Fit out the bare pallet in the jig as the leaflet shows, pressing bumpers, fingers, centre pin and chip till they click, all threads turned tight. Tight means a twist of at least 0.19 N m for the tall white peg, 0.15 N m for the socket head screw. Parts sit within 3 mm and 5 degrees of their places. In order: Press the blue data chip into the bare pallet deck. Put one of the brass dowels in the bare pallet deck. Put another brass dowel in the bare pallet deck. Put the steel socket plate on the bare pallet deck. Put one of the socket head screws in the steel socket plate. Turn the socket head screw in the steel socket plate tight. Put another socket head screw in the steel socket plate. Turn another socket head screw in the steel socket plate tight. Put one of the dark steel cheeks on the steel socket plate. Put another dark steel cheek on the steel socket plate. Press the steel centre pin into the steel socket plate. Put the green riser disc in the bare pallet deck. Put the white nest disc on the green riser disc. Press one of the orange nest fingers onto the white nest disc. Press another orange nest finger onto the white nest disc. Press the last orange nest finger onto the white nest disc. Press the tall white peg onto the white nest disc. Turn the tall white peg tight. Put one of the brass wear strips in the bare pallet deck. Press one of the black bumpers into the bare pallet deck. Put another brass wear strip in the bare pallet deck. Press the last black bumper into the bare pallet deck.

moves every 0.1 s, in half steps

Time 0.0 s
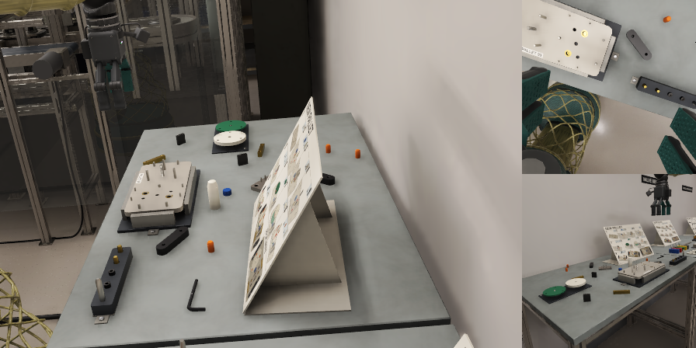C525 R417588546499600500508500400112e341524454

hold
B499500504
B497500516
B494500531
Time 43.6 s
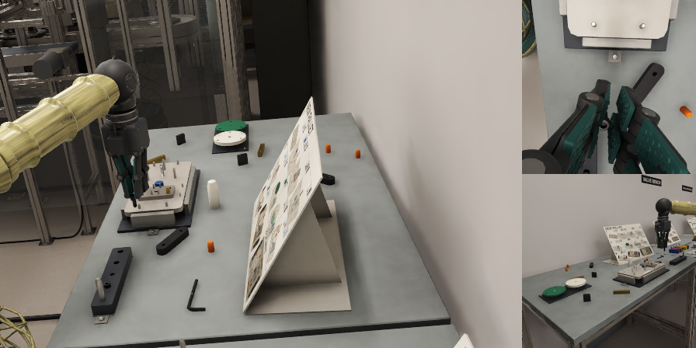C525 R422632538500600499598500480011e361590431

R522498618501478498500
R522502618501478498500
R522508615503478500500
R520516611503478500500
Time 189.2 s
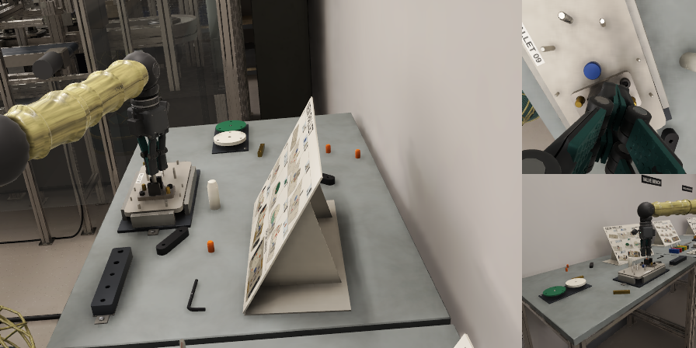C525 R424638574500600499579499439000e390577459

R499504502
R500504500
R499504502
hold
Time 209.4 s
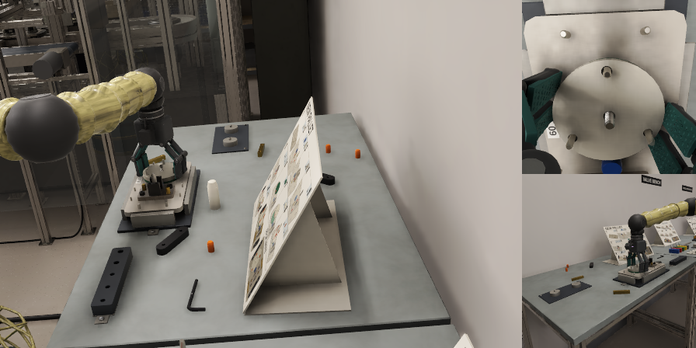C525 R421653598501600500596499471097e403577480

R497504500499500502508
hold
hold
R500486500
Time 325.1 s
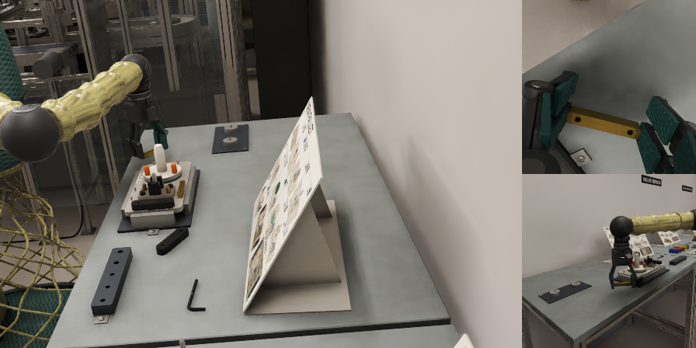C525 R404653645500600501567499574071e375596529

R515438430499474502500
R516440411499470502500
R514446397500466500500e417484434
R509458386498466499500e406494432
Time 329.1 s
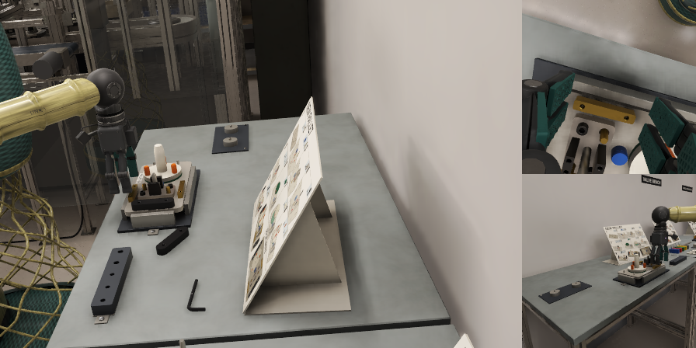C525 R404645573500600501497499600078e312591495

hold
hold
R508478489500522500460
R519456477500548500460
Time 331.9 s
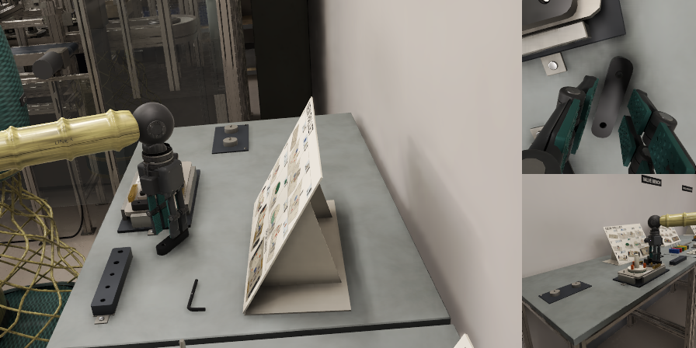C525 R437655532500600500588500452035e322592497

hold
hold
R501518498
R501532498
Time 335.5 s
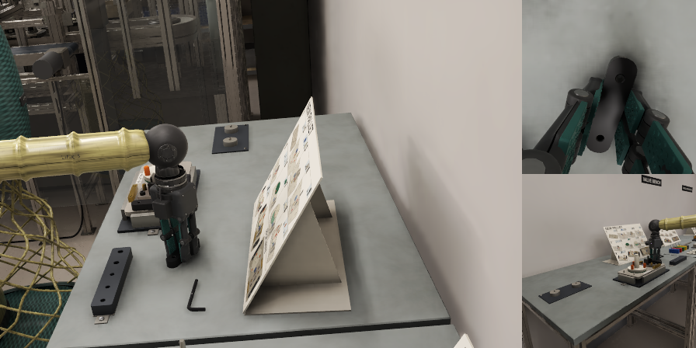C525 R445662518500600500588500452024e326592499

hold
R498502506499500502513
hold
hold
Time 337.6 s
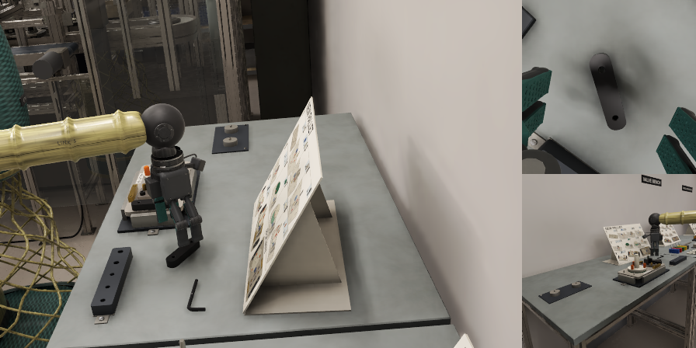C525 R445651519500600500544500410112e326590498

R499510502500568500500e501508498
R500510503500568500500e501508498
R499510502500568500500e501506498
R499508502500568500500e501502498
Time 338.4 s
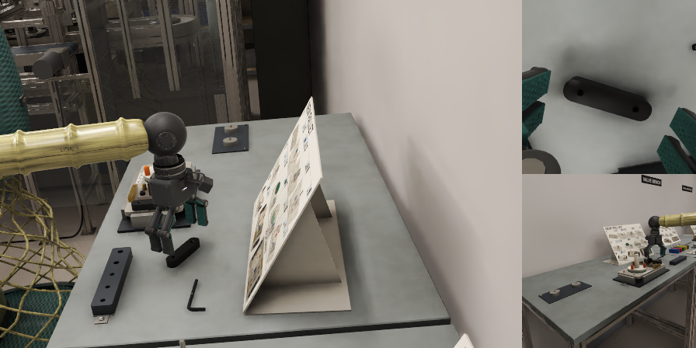C525 R445656519499600500453500412111e326592499

R499520502
R499506502
hold
hold
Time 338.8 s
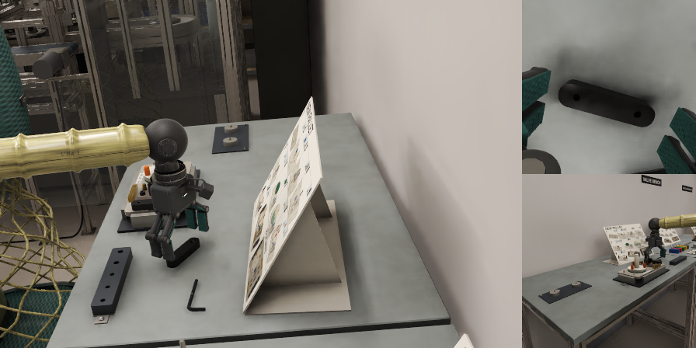C525 R445659519499600500453500412111e326592499

hold
hold
R499500504
R498500506
hold
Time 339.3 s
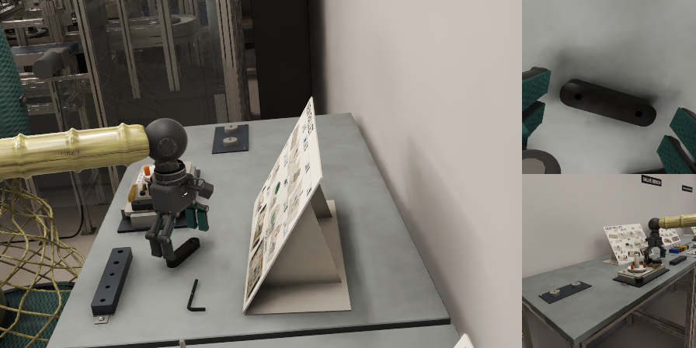C525 R445659519499600500453500412111e326592499

hold
R499502502
R499512502500502500500
R500524500
R500526500
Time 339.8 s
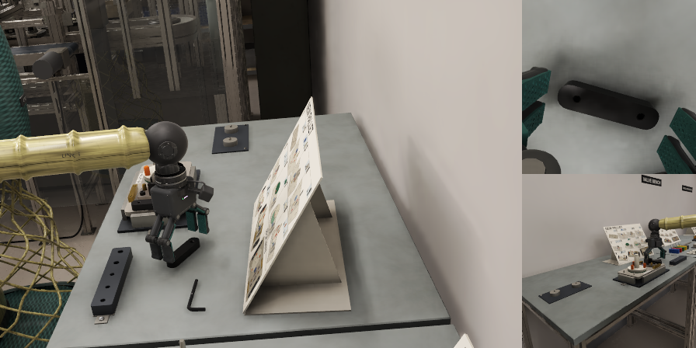C525 R445661519499600500452500412111e326592499

R499522502
hold
R497504500
hold
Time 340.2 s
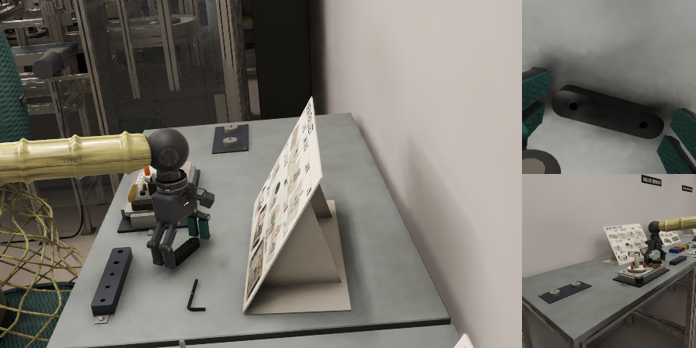C525 R445664519499600500452500412111e327593499

hold
R500500503500502500460
R500500503500502500460
R499500502500500500460
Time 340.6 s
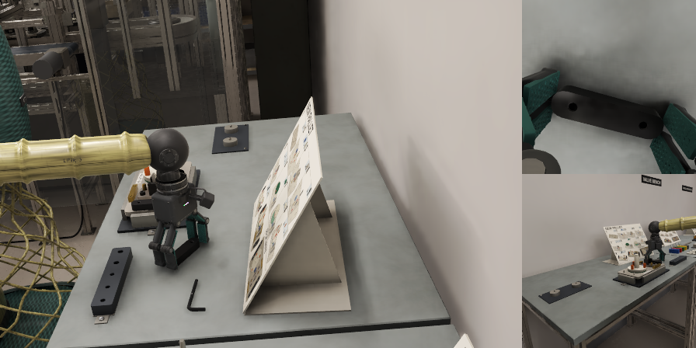C525 R445664519499600500451500413098e327593499

R499502502498500499490
R498498503498498499490
R499476504500488500490
R500448507500476500500
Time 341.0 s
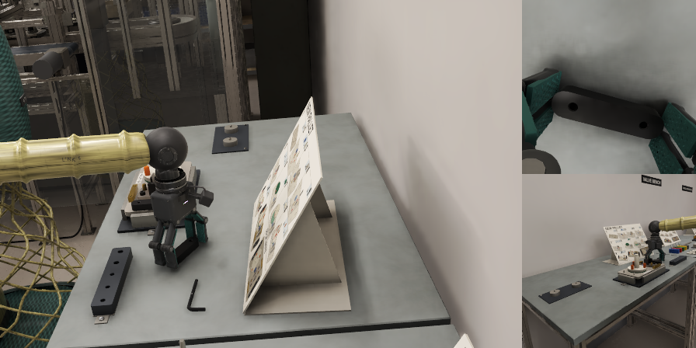C525 R445662519500600500455500411098e326592498

R496422517500464500500
R491406530500456500500
R489398551499450502500
R485398573499446502500
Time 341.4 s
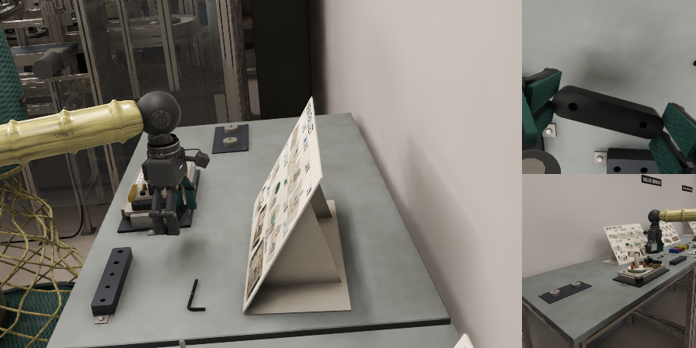C525 R443643524501600500485500401098e325590498

R482408592499444502500
R476420603499442502500
R475436612500442503500e517496504
R475450619500444503500e521500508
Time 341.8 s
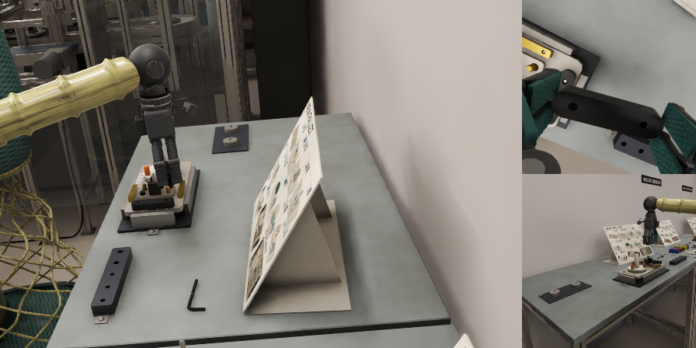C525 R438626544501600499527499404098e329587500

R474466624500444503500
R473476623502442501500
R473488623502442501500
R472500620502444501500
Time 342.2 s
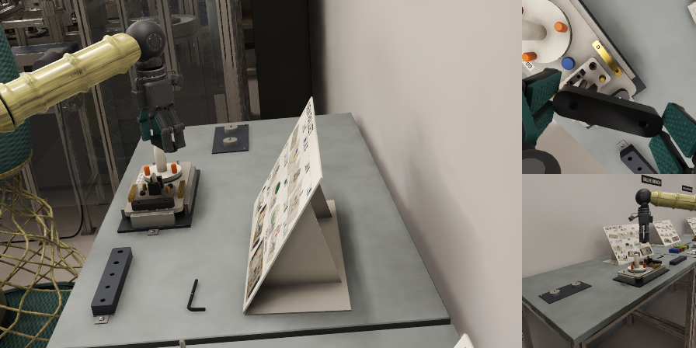C525 R432620571501600499565499424098e336585503

R473510618502444501500e537502516
R472520613503444502500
R473534608503444502500
R475544609502444501500
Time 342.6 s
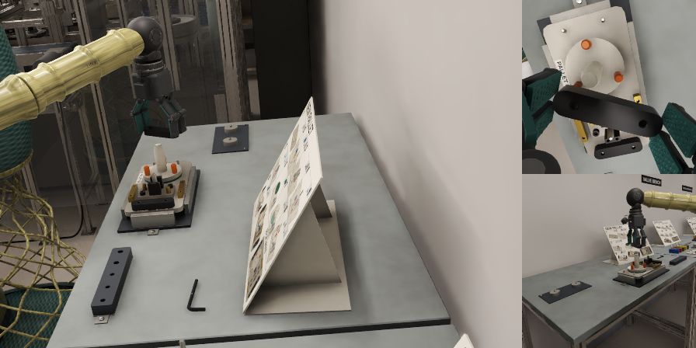C525 R426624596500600499590500457098e346584508

R476556608500444500500e553508530
R478568594502446501500e548520529
R484574565502454501500
R491574533503464500500
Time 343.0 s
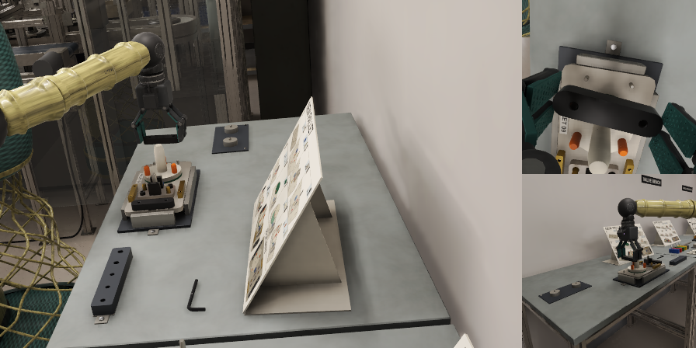C525 R421637615500600499600500495098e357586514

R496562512503478500500
R498546506
R499526504
hold
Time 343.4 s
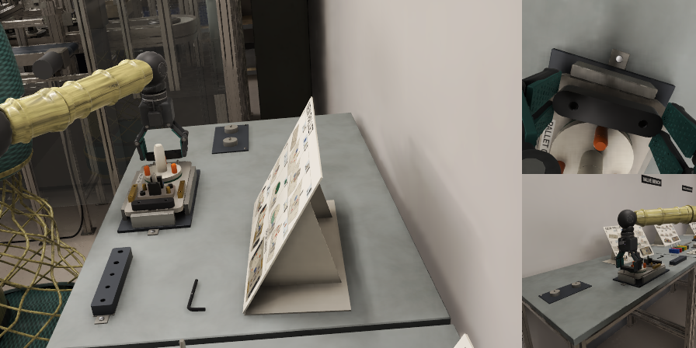C525 R421648617500600500600500505098e357589514

hold
R500500500
hold
hold
hold
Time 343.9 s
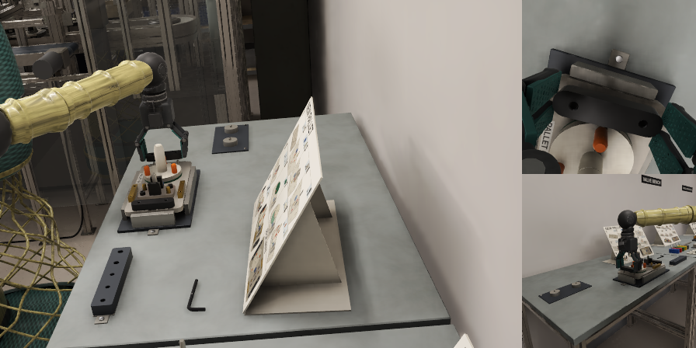C525 R421648617500600500600500504098e357589514

hold
hold
R498498499
hold
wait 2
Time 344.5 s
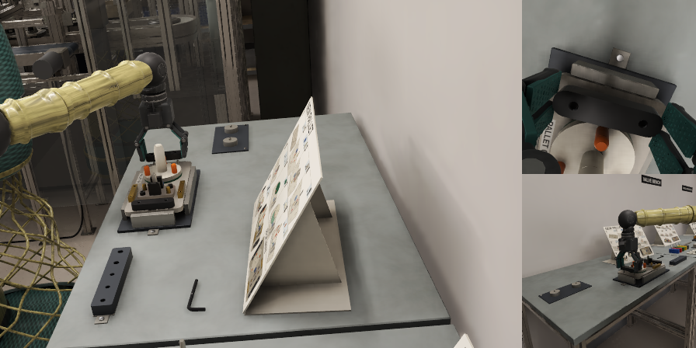C525 R421648616500600500600500504098e357589514

R502504501498502499500
R503506500
R501508498
R500510500
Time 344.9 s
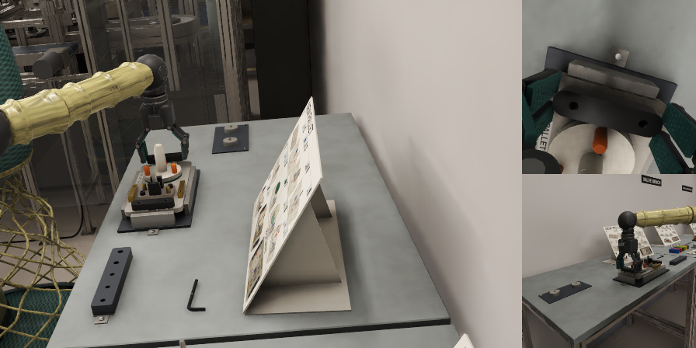C525 R421649616500600499600500504098e357589514

R499516502
R499520502
R499520502
R500518500e498514496
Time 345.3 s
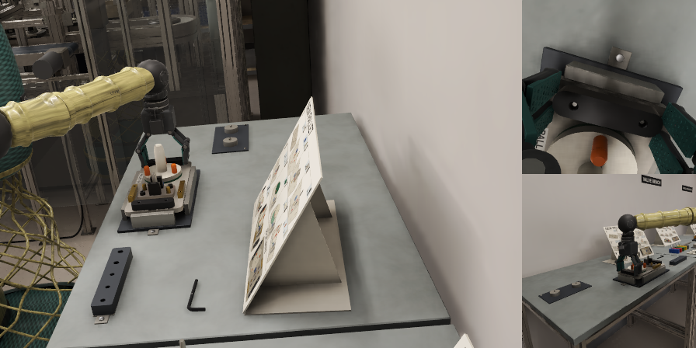C525 R421653616500600500600500504098e357590514

R499518502
R500518500
hold
hold
R500506500500500500500
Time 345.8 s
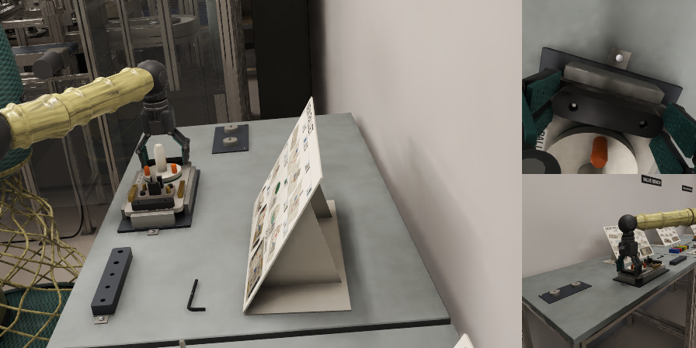C525 R421653616500600500600500503098e357591514

R499498502
R499496502
hold
hold
R499496502500500500510
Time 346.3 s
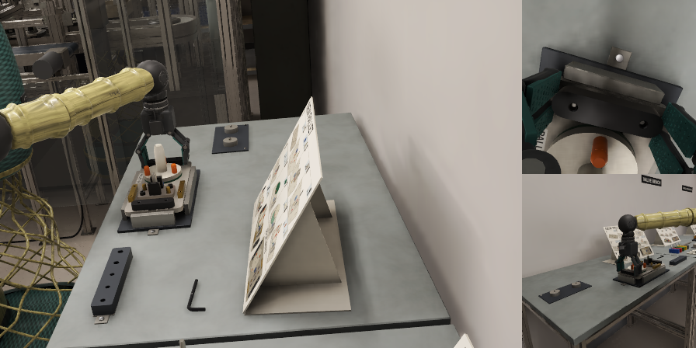C525 R421653616500600500600500503098e357591514

R499496502500500500509
hold
hold
R500494500
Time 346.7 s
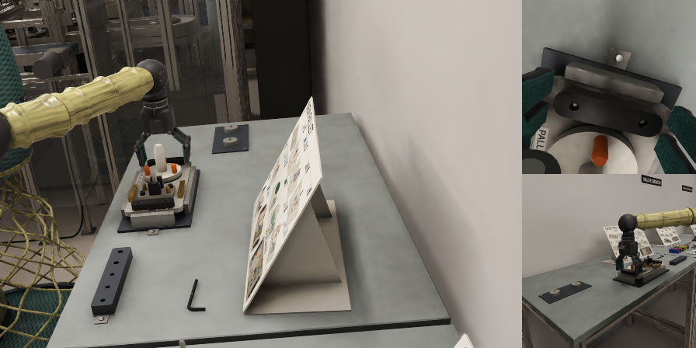C525 R421652616500600500600500503107e357591514

R500480500
R500474500
hold
R500496503
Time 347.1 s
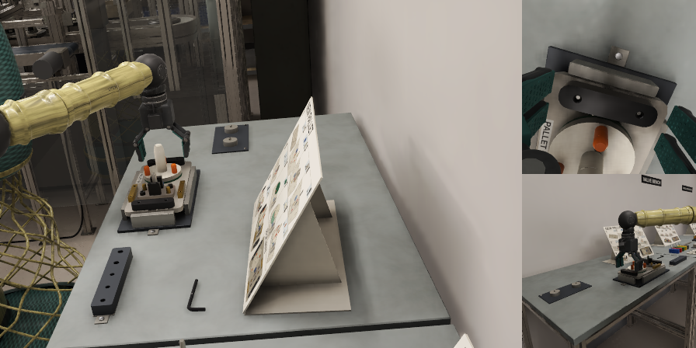C525 R421649616501600500600499503107e357589514

hold
hold
R499468502500500500505
R499434502
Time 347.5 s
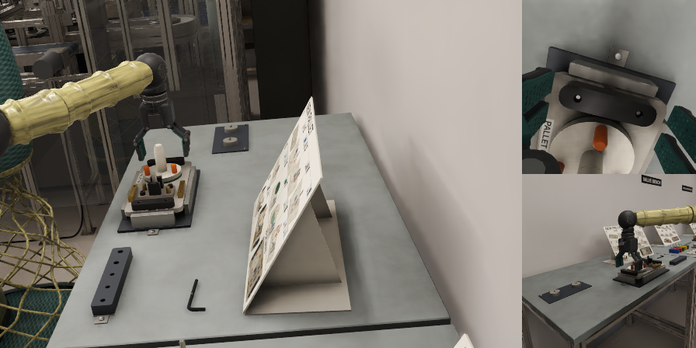C525 R421647616500600500600500503107e357588514

R499410502e500480500
R500402497
R501404478
R501410457
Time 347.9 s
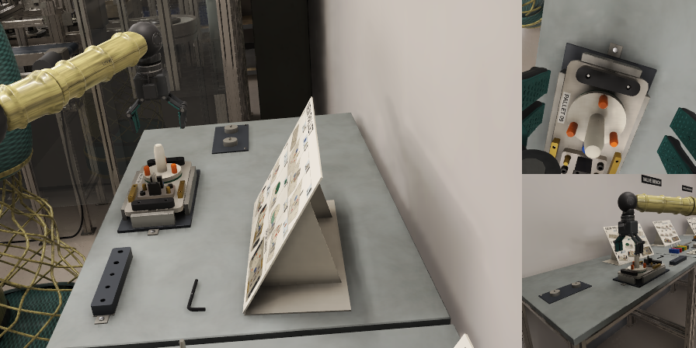C525 R421626614501600500600499503112e356583514

R501430432
R502448413e447504468
R503462405
R502466406
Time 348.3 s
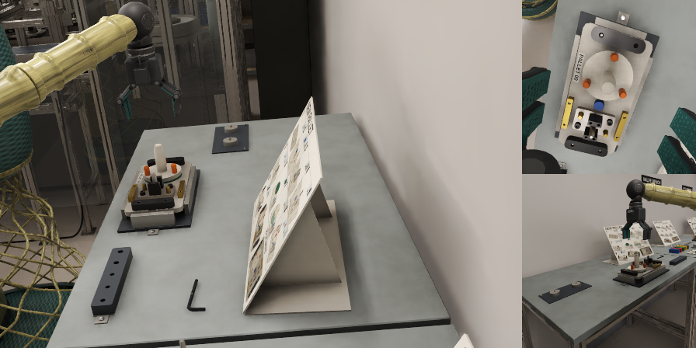C525 R422614597501600500600499504112e345582507

R503468419
R500476437
R501488467
R501496491
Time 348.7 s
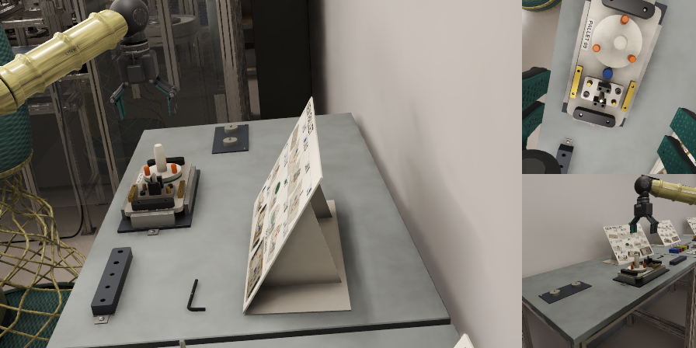C525 R422609583500600501600500504112e337583503

hold
hold
hold
hold
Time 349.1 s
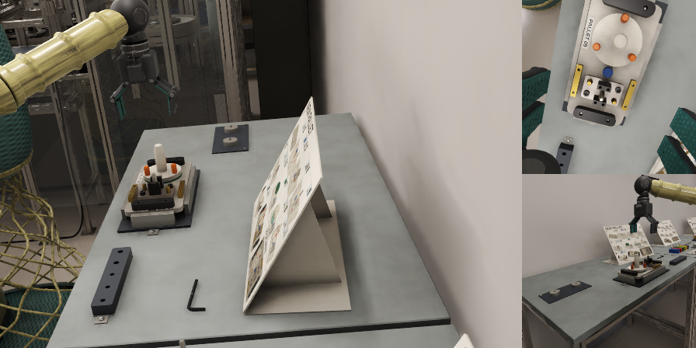C525 R423609583500600500600500503112e337582503

R499500502
hold
hold
hold
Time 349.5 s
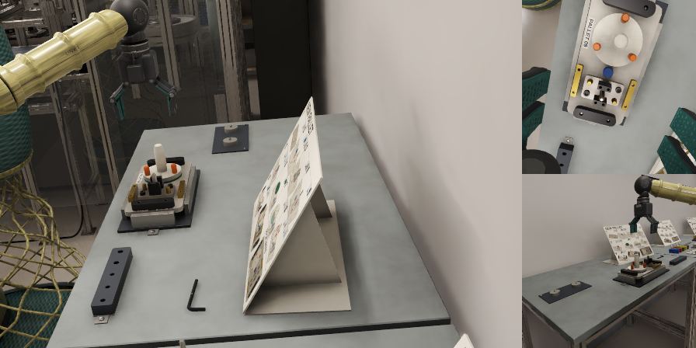C525 R422609583500600500600500503112e337582503

hold
hold
hold
hold
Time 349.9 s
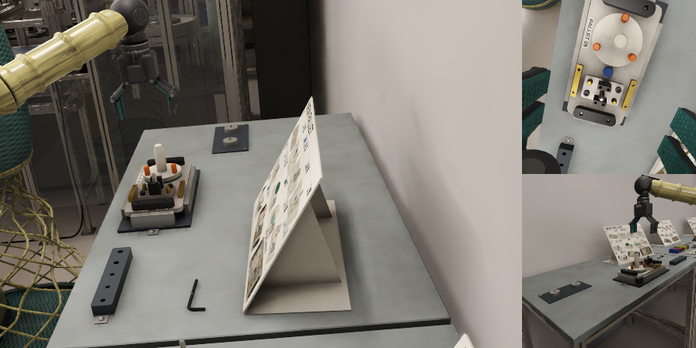C525 R423609583500600500600500503112e337582503

done
